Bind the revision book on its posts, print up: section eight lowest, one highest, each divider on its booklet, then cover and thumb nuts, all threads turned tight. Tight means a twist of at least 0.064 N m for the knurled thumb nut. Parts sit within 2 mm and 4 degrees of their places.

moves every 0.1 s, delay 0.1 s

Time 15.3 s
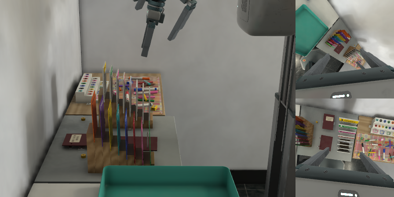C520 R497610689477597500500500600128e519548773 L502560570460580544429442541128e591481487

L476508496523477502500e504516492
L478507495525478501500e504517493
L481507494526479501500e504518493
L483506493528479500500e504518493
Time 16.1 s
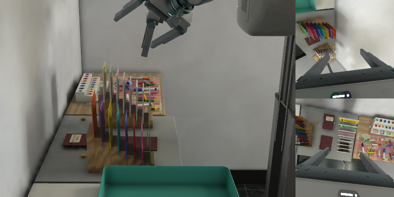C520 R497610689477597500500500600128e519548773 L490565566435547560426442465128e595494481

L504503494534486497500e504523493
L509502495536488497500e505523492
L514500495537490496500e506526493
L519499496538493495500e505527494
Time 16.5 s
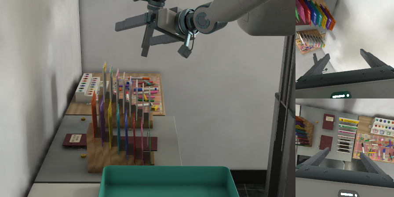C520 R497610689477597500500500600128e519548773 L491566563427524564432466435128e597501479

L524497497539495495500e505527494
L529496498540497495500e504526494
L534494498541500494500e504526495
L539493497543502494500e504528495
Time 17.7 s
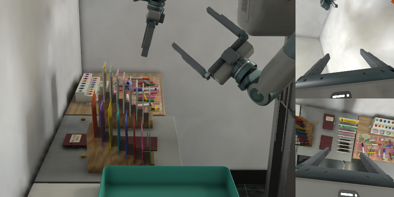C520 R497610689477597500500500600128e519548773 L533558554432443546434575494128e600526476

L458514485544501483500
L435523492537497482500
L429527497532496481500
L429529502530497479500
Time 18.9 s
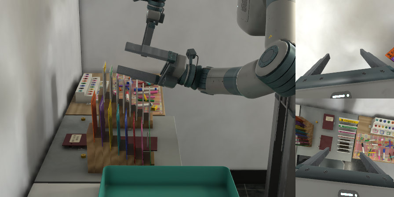C520 R497610689477597500500500600128e519548773 L478583556402479492480565574128e575570487

L469521498514494482500
L472521499513495482500
L476520501513495482500
L480519504513496482500
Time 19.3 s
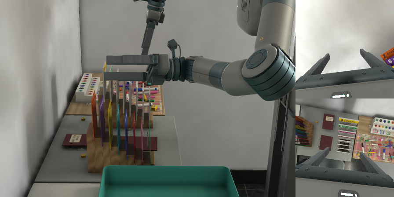C520 R497610689477597500500500600128e519548773 L466592555401504484488554583128e569572491

L483518508513497483500
L486518512512498483500
L489516515512499483500
L491515518512500484500
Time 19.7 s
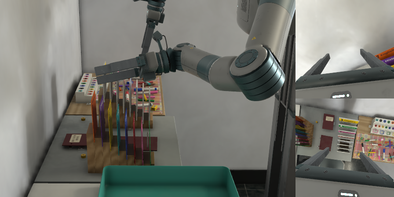C520 R497610689477597500500500600128e519548773 L462597558404523483495544589128e562573493

L494512520512501484500e483503509
L496511523512502485500e485504508
L499509525512503485500e485503509
L501507526512503486500e485502508
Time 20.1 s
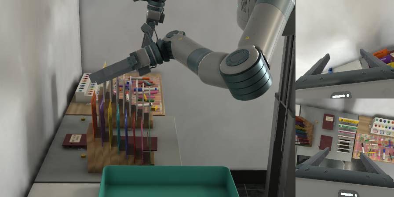C520 R497610689477597500500500600128e519548773 L460602565410542489503532595128e557574496

L502505528511504486500e484501508
L504503528511504487500e485501508
L505501529510505488500e485500508
L507500529510505488500e486500508
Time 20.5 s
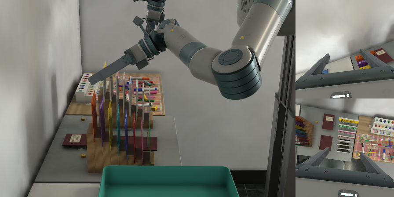C520 R497610689477597500500500600128e519548773 L460603575417556499512518598128e552575499

L509499529510505488500
L511499529510504488500
L514500528509503488500
L517502528508501487500e481499511
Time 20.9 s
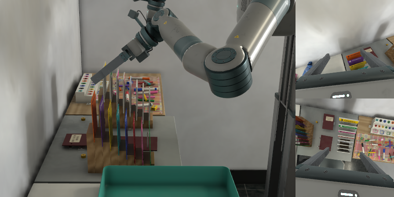C520 R497610689477597500500500600128e519548773 L464604585427568511518503598128e548575502

L521505526507499486500e479498513
L523507524505497485500e476497515
L525510519503495485500e476496515
L524509514501494487500e477495515
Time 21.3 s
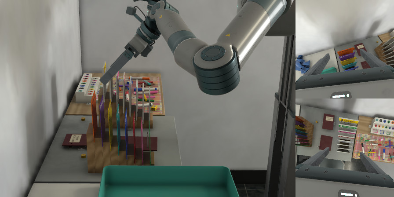C520 R497610689477597500500500600128e519548773 L470606592438577513515495599128e541574506

L522509509499493489500e479496515
L520507506498493490500e481496513
L518506503498494492500e484496512
L516504501497495493500e486496510
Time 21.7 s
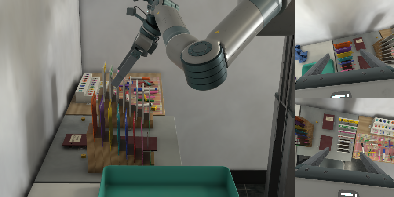C520 R497610689477597500500500600128e519548773 L478609595447585507506496600128e534572510

L514504500497495494500e488496509
L512502500497495496500e489496508
L510502500498496497500e491497507
L509501500498497497500e493498505
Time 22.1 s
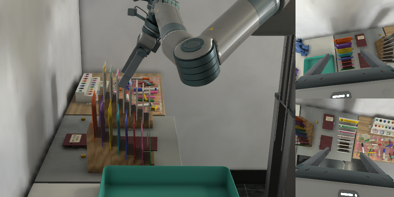C520 R497610689477597500500500600128e519548773 L481610595451587502501498600128e531571513

L507500499e495498504
L505500499499499498500e496498503
L503500499499499499500e497499502
hold
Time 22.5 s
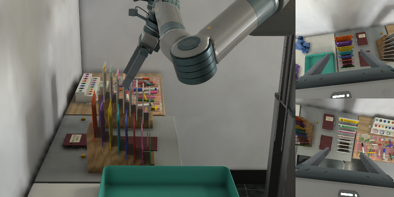C520 R497610689477597500500500600128e519548773 L482610595453588500499500600128e529571514

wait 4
L502498501
hold
hold
hold
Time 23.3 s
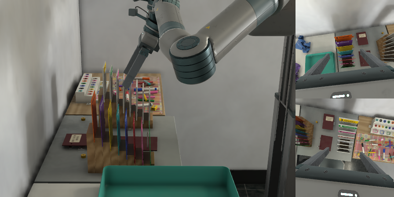C520 R497610689477597500500500600128e519548773 L483610595453588499499500600128e529571514

R501502500500500501500 L501502500500500501500
R500506500500500503500 L501506500500500503500
R497517499500500508500 L500515500500500508500
R494526499500500513500 L499523500500500512500
R492534499500500517500 L499531500500500516500
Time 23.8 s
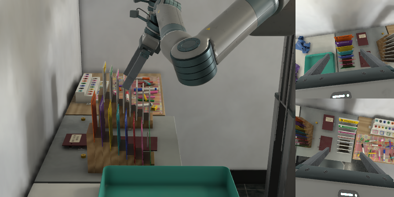C520 R495615689470595500500500600128e521552773 L482615595447585499499500600128e532574513

R491537499500500520500e513534500 L499534500500500519500
R492537499499500521500e516536500 L501535500500500520500
R494535499499500522500e518538499 L503533500500500521500
R499532500500500522500e520541498 L504530500500500521500
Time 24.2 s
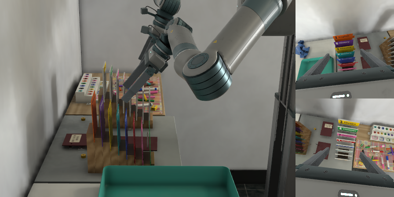C520 R492628689449586500500500600128e526564773 L482626595430571499498500600128e543585512

R504529501500500522500e522541498 L505525501500500520500
R508527501500500522500e524540497 L505518501499501518500
R510524501499500522500e525538496 L504511501499501515500
R510521500499500522500e525536496 L502505500500501511500
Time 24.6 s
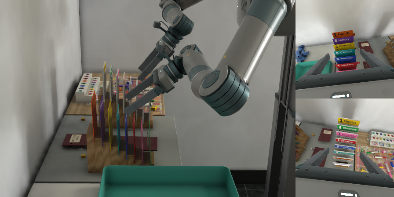C520 R494638689430571500500500600128e533578772 L483634595417555499499500600128e552593512

R510517500500500522500e523533495 L501502500500500507500
R508510500500500520500e520528494
R507505500500500517500e515521495
R504502500500500512500
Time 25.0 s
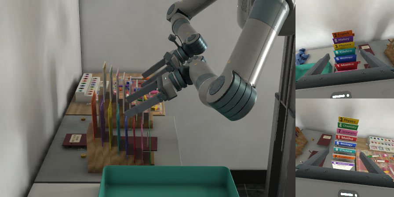C520 R496642689416555500500500600128e540588771 L483635595413550499499500600128e554594512

R503500500500500507500
hold
hold
hold
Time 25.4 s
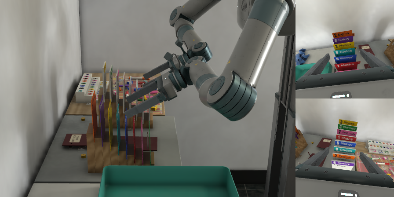C520 R497643689412548500500500600128e542590770 L483635595413550499499500600128e554594512

hold
R498501500
R494503500
R489506500
R485508500500500501500
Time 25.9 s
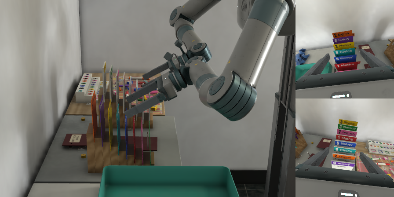C520 R494644689412548500500500600128e541590770 L483635595413550499499500600128e554594512

R484509500
R485508500
R489506500
R493503500e495496500
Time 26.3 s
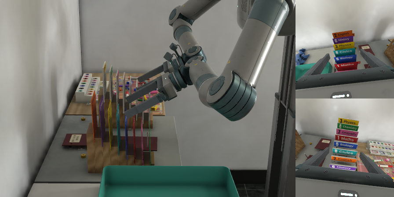C520 R489647689412547500500500600128e541590769 L483635595413550499499500600128e554594512

R497501500e496497501
Re497498500
hold
hold
R502499500500500500468
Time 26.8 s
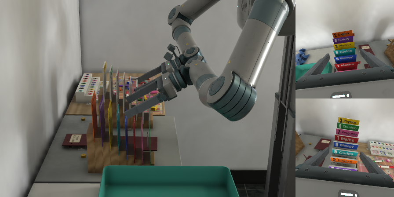C520 R489647689412547500500500600128e540589769 L483635595413550499499500600128e554594512

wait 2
R501500500
R501499500
R501496500
R501491500
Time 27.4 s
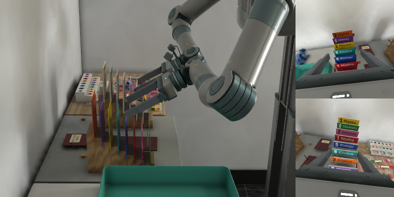C520 R489647689412547500500500600104e540589769 L483634595413550499499500600128e554594512

R501479497
R501469492e489492498
R501465476e480499482
R500467459500500500500e473509464
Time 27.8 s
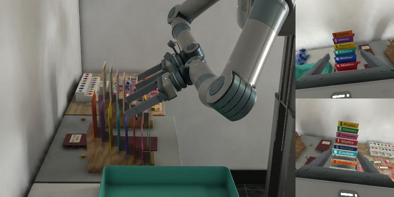C520 R489639687412547500500500600104e537587768 L483634595413550499499500600128e554594512

R498478443500500497500e468516447
R496488435500500492500e466517438
R492496431500500486500e465512434
R489501431500500480500e466506434
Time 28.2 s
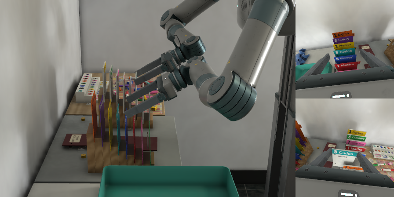C520 R488634670415552500500500600104e526593749 L483635595413550499499500600128e554594512

R488504433500500477500e469501436
R488506436499500475500e473498440
R488508448499500475500e479495452
R489510462499500475500e484492466
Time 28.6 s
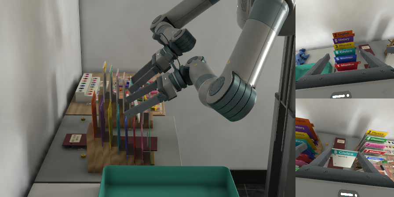C520 R483636647431573501501500600104e516593728 L483635595413550499499500600128e554594512

R490512479499500475500e488491481
R490514491499500475500e491491491
R491517498499500475500e493492496
R492518501499500475500
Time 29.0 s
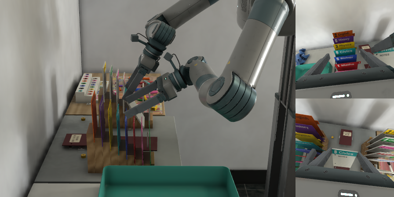C520 R478641640459591501501500600104e513590723 L483635595413550499499500600128e554594512

R494520501499500475500
R495521501499501475500
R496522501499501476500
R498523501499501476500
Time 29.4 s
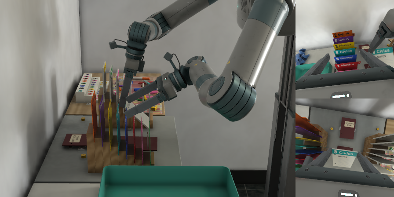C520 R476648640484599500502500600104e511589720 L483635595413550499499500600128e554594512

R500525502499500476500
R502526502499500476500
R504527502499500475500
R506527502499501476500
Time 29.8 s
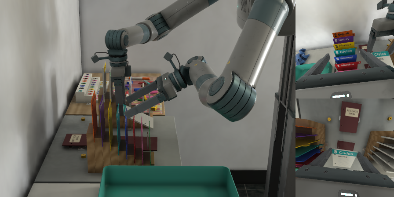C520 R476657640512599500502500600104e510589713 L483635595413550499499500600128e554594512

R507527501500501476500
R509526501500500478500
R508521501500500482500
R507514502500500488500
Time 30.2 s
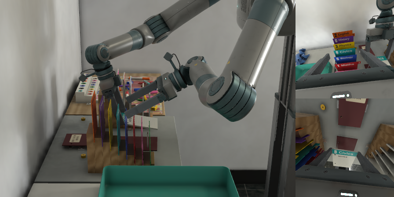C520 R478667640542591499502500600104e510589699 L483635594413550499499500600128e554594512

hold
R503502502
hold
hold
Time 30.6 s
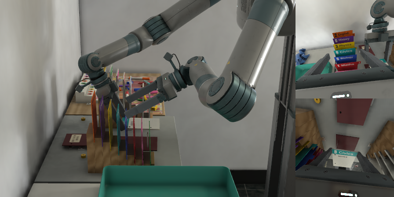C520 R479669640546589499502500600104e510589696 L483635595413550499499500600128e554594512

hold
hold
R500499501 L500500501
R499500501500501499500 L498501501
R498501501 L497502501
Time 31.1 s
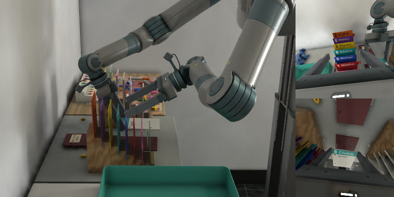C520 R479669640547588499503500600104e510588696 L482635595413550499499500600128e554594512

R497501500 L496503501
R497502500 L495503500500501500500
R496502500 L495503500
R497503501 L495502500
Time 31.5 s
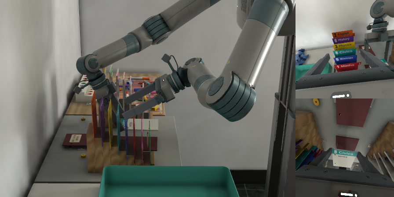C520 R477670640547588499503500600104e509587693 L481636594413550499499500600128e554594512

R498503501 L495502501
R499504501 L495502501
R500505501 L495503501
R501505501 L495503501
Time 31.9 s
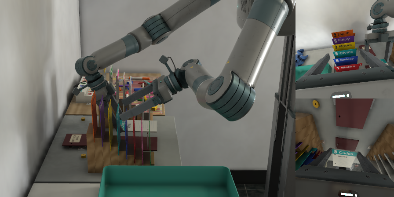C520 R476672640547588499503500600104e509587691 L479637594413550500500500600128e553594512

R501505501 L495503501
R501503501 L495502501e494498501
R500502501 L495502501e494498501
L496502501e495498501
